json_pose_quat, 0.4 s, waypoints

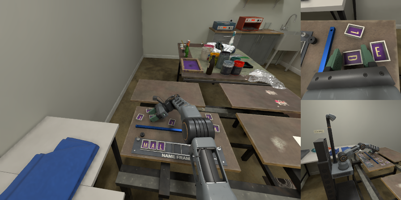R 627 260 27, -22 78 -58, 96 27 0, 52. Base. Head 9 37. Camera 26 179 628, 78 12 -61, 15 -99 0
{"arm": {"position": [0.627, 0.260, 0.027], "rotation": [0.365, -0.539, -0.707, -0.276], "gripper": 0.052}, "base": [0.000, 0.000, 0.000], "head": [0.150, 0.654]}

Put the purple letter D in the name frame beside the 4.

{"arm": {"position": [0.627, 0.260, 0.041], "rotation": [0.363, -0.539, -0.706, -0.280], "gripper": 0.049}, "head": [0.148, 0.656]}
